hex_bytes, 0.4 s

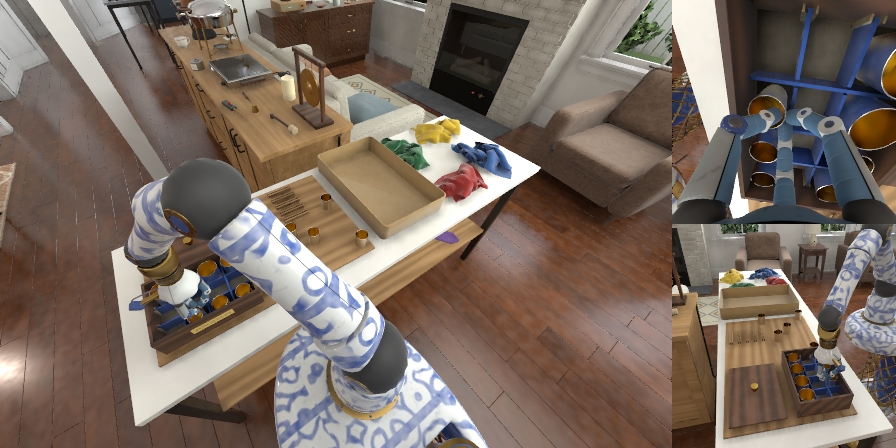R -379 685 276, 1 100 -9, -16 9 98, 4, tips 0 -11 147, 7 6 146, -7 6 146. Base. Camera 756, 0 77 64, 100 0 0

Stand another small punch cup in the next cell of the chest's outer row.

76D8126947E47FA800D6E80078880488083480A77D834809800800800
